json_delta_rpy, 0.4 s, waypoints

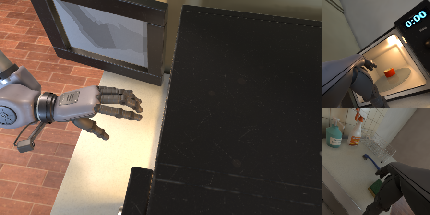R 587 -424 105, 4 -1 -100, 45 -89 2, 96, tips 15 -12 123, 26 105 124, 5 106 125, -16 106 122, -40 102 103. L 334 534 85, 70 22 -68, -57 -39 -72, 96, tips 15 12 123, 26 -106 124, 5 -107 125, -16 -106 122, -39 -99 105. Base. Camera 494 339 543, -17 51 -85, 93 37 3

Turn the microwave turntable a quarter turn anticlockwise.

{"done": true}
